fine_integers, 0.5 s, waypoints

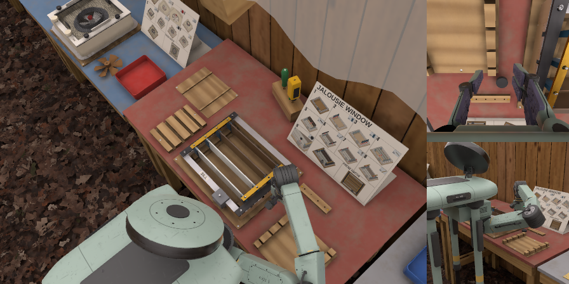R 515 -28 114, 0 0 -100, 0 100 0, 56. Base. Camera 86 -420 1520, 25 47 -85, 77 -63 -12
51536,-2805,11405,46,-31388,-26,5647,0,0,0

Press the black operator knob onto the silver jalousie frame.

57807,-1579,6204,53,-31449,-17,5648,-2,0,1
